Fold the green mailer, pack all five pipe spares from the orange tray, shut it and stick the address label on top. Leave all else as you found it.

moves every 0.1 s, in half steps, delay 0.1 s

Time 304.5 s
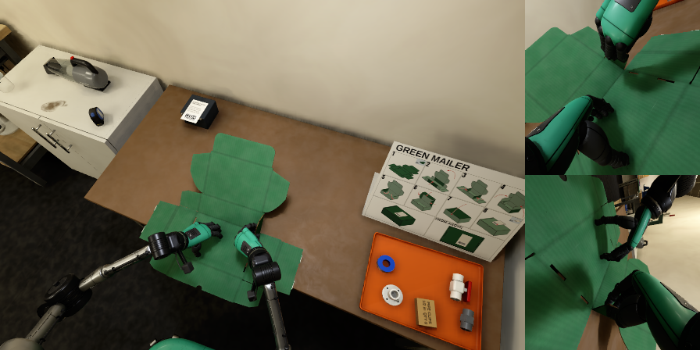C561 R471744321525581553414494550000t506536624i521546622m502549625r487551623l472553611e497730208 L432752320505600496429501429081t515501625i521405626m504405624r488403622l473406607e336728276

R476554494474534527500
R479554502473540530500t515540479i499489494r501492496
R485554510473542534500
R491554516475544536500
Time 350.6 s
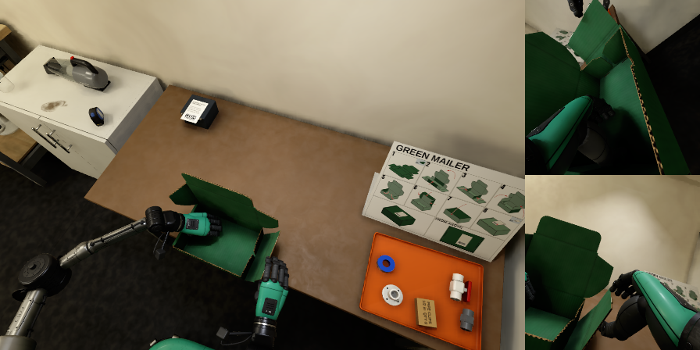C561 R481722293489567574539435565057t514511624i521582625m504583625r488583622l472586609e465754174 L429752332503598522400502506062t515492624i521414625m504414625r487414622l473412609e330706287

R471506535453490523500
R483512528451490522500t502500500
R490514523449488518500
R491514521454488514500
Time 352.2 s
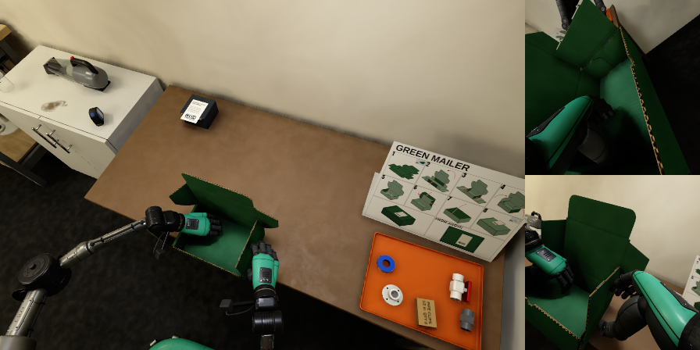C561 R474728300469584544514458590057t515511624i522583625m504583625r488583622l472586609e477750192 L429752332503598522400502506063t515492624i521414625m504414625r487414622l473412609e330706287

R497518514530464484500
R498518516522458485500
R495520519514450486500i500500501
R494522522509446484500i500499500
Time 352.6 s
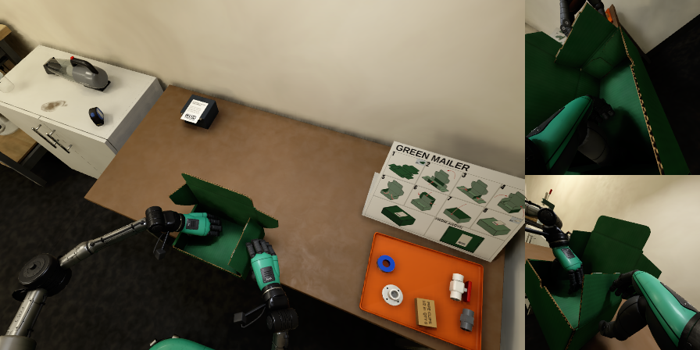C561 R473731303463580548482443580058t515511624i521584625m504583625r488583622l472586609e482748191 L429752332503598522400502506062t515492624i521414625m504414625r487414622l473412609e330706287

R489522522506448483500
R487520520500458483500
R483516517493470481500i500498500
R483514516490476480500i500498501 Lt501500500i501501501
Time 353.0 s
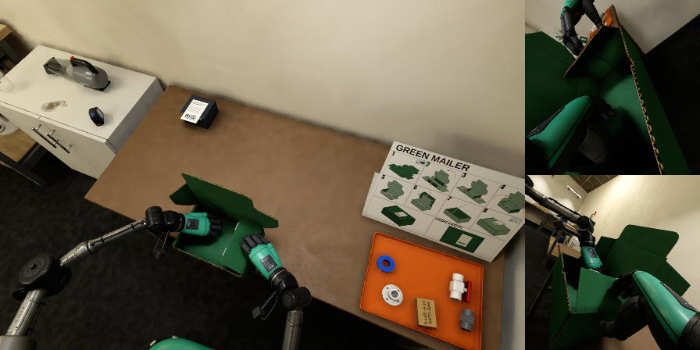C561 R470735307460584536451447569057t515511624i521583625m504583625r488583622l472586609e487742201 L429752332503598522400502506063t515492624i521414625m504414625r487414622l473412609e330706287

R484514515489480478500
R487516511483488474500
R488516509479494470500i500501500
R490516508479498468500m500501500
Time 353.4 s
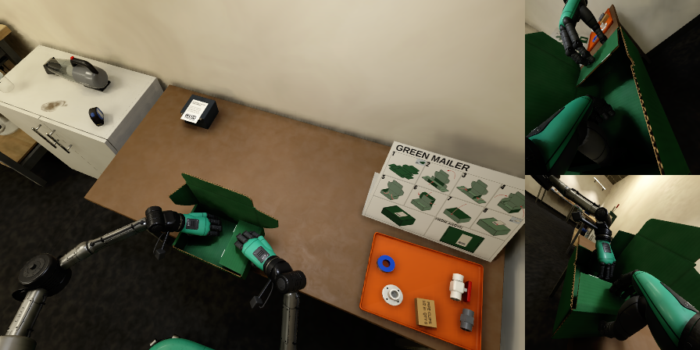C561 R467739308477595521434469569057t515511624i521582626m504582625r488583622l472586609e491736208 L429752332503598522400502506062t515492624i521414625m504414625r487414622l473412609e330706287

R490518508477498468500
R494520507477494470500m500501501
R499520507477488475500 Lt499500500i500501501
R500522506478486477500
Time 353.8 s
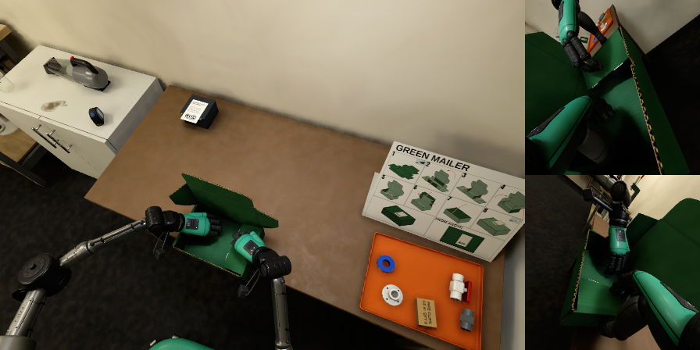C561 R467742308494600506427492568058t515511624i521583626m504584625r488583622l472586609e493730216 L429752332503598522400502506062t515492624i521414625m504414625r487414622l473412609e330706287

R500524504480486476500
R507528497485484478500
R516530491494484481500t500503500i500498500m500499500l500497500
R520528501514482481500t500505500i500496500l500495500
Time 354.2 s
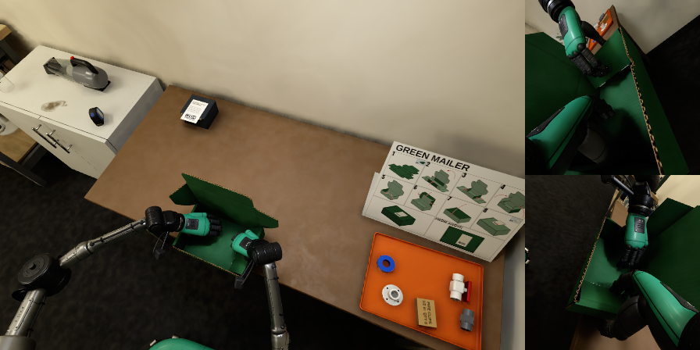C561 R469747307511599497420510559058t515511624i521583626m504585626r488584622l473585609e493726221 L429752332503598522400502506062t515492624i521414626m504414625r487414622l473412609e330706287

R519524514529480482500t500505500i500496499
R516520524536480483500t500505500i500500499l500496500
R517518528539482484500t500504500i500501500l500496500 Li501501500
R520514529541482484500t500504500l500495500
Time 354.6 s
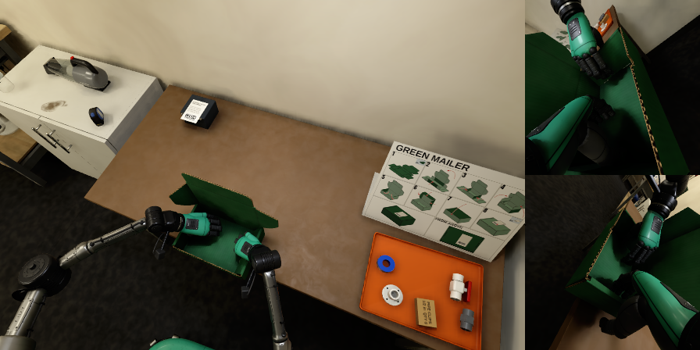C561 R473751312521595523413507549051t515517624i521583625m504584626r488583622l473579609e495729214 L429752332503598522400502506062t515492624i521414626m504414625r487414622l473412609e330706286

R519508527537482485500t500503500l500496500
R514504518524488490500t500503500i500499500l500495500 Li501502500
Rt500503500i500499500l500495500
Rt500503500i500499500l500495500
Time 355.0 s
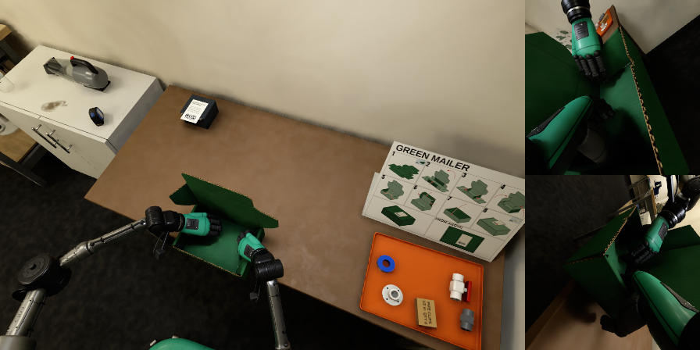C561 R475751316525587542410506542049t516521624i521585625m504584626r488583622l473573609e495731210 L429752332503598522400502506062t515492624i521414625m504414625r487414622l473412609e330706286

Rt499503500i500499500l500495500
Rt499503500l500495500 Lt501500500
Rt500503500i499499500l500495500
Rt500503500l500495500
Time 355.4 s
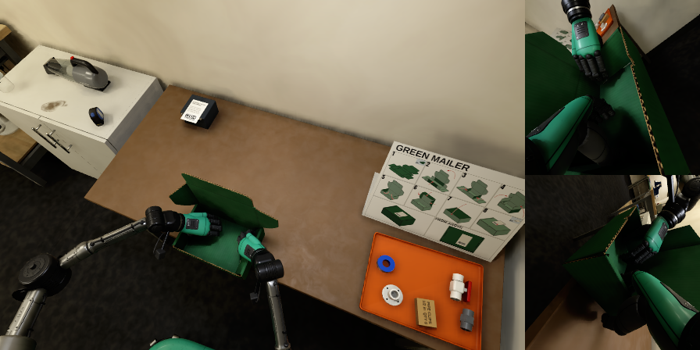C561 R475751316525587542410506542046t515524624i521586625m504584626r488583622l473567609e495731210 L429752332503598522400502506063t515492624i521414625m504414625r487414622l473412609e330706287

Rt500503500l500501500
Rt500503500i500499500l500501500
Rt500503500
Rt500503500i500499500
Rt500503500i500499500 Li500502501
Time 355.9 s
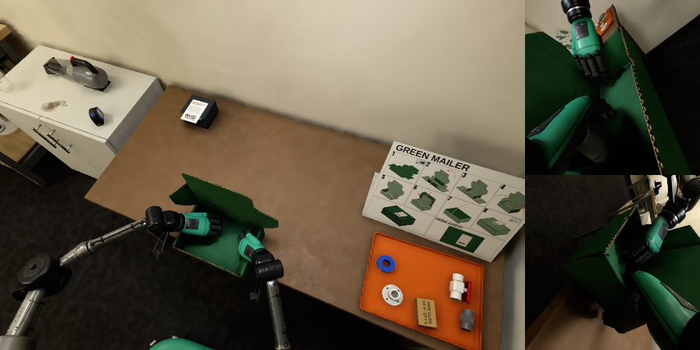C561 R475751316525587542410506542042t515528624i521586625m504584626r488583622l472568609e495731210 L429752332503598522400502506063t515492624i521414625m504414625r487414622l473412609e330706287

Rt500503500
hold
Rt500502500
Rt500502500
hold
Rt500502500
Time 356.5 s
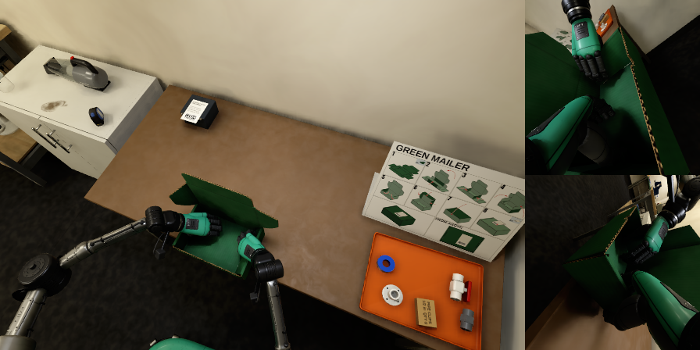C561 R475751316525587542410506543037t515533624i521586625m504584626r488583622l472568610e495731210 L429752332503598522400502506062t515492624i521415626m504414625r487414622l473412609e330706287

Rt500502500
Rt500502500
Rt499502500
Rt499502500 Li501502500
Rt500502500
Rt501504498i500496500m500498499r500499500l500513500
R505502502t502519492i500487500m500493499r500497499 Lt499500500
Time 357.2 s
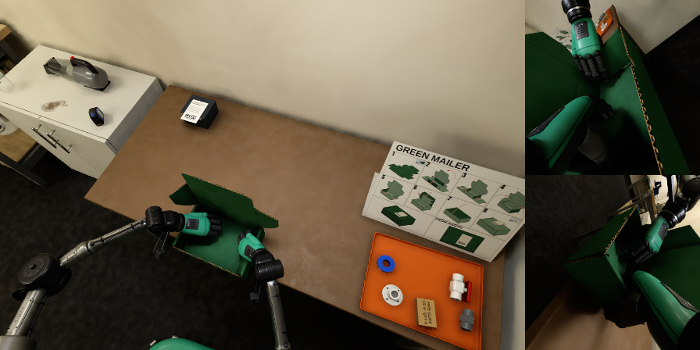C561 R475751316525587542410506543034t515536624i521586625m504584626r488583622l472571610e495731210 L429752332503598522400502506063t515492624i521415625m504414625r487414622l473412609e330706287

R507502501t504531484i500479498m500489498r500495499
R506502500t504533482i499478497m500490498r500494499l500502500
R504500499i499479497m500490498r500495500
R504500499t504529484i499479496r500495500
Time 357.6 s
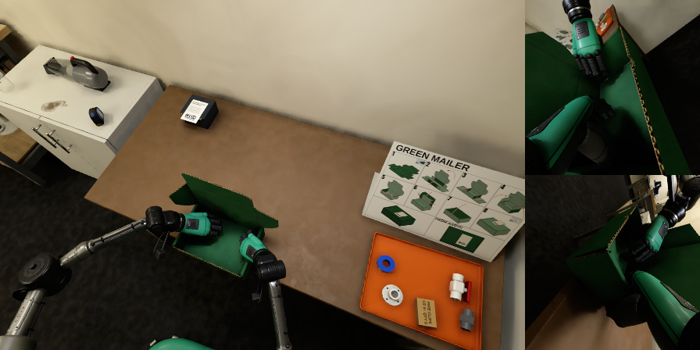C561 R477752315525587542410505542020t516544621i521580625m504578625r488576621l472580610e496731209 L429752332503598522400502506062t515492624i521415625m504414625r487414622l473412609e330706287

R506500500t504528485m500490498r500496500
R506500500t504528485i500480496m501490498r500495500
R504498499m501491498r500495500 Li500501501
R504498499i500483496m500491498r500495499
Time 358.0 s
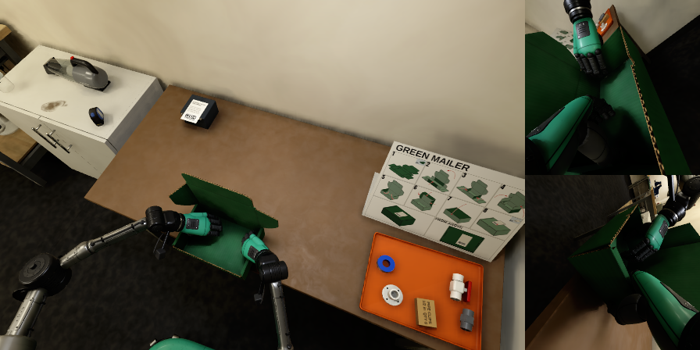C561 R478752315525587542410506543005t516552619i521571624m505572624r488572621l472580610e496731208 L429752332503598522400502506062t515492624i521416625m504414625r487414622l473412609e330706287

R504498499t503522488i499486496r500496499 Li500499501
Rt502521488i499485496r500496499
Rm500493498 Li500499500
R503498501t503522487i500484496m501492498
Rt503522488
R503500501t502519490i500485496
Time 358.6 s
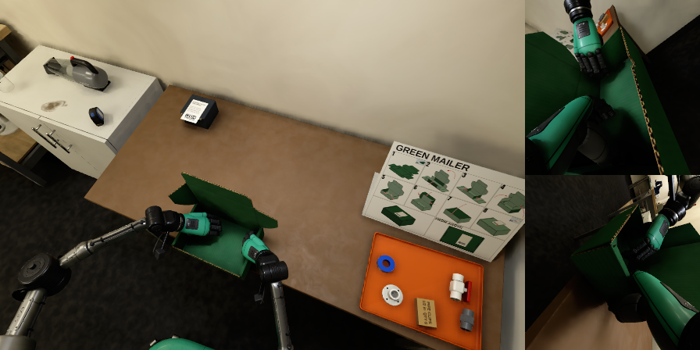C561 R478752315525587542410506542004t516552620i521571625m504572624r487572621l472580610e497730208 L429752332503598522400502506062t515492624i521415625m504414625r487414622l473412609e330706287

R501508502507500497500t501515493i499487497m500493498l500501500 Li501499500
R497514503515502494500t500511494i499489497m500494498r501497500
R498518501522500491500t500510495i499491498m500495499 Li501499501
R500518500525498488500t500509496i500493499m500496499l500501500 Lt501500500i501499501
